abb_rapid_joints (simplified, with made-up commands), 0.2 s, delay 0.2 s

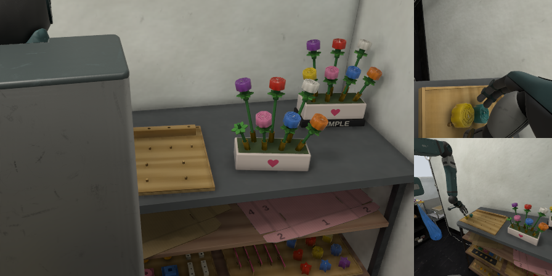R joints -3 72 117 -51 -33, 500 21 72, 17 -32 -93, 87 49 0, 50, tips 15 14 125, 24 79 125, 6 79 126. Torso joints 936. Base. Camera -433 -96 669, 83 -23 -51, -26 -97 2
MoveAbsJ [-3.5,72.1,117.5,-51.5,-32.7], v10, fine, tool0;
g_MoveTo 50.3;
Set_thumb [15.1,14.0,124.5];
Set_index [24.0,79.3,125.2];
Set_middle [6.3,79.4,125.7];
Set_torso [935.8];
Set_base [0.0,0.0,0.0];

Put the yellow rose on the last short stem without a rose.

MoveAbsJ [-3.6,73.0,116.7,-51.7,-32.4], v20, fine, tool0;
g_MoveTo 50.7;
Set_thumb [14.7,13.4,124.5];
Set_index [24.0,79.0,125.0];
Set_middle [6.3,80.1,125.6];
